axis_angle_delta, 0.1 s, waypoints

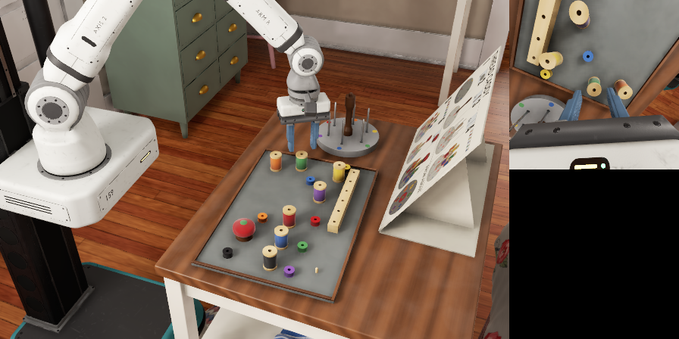R 530 232 857, 0 0 -100, -85 -52 1, 42. Base. Camera 841 -811 1595, -31 74 -60, 93 36 -3

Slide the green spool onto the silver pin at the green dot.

position: 0.0 0.0 -1.5; rotation: 0.87 -0.50 -0.05 0.1
base: 0.0 0.0 0.0
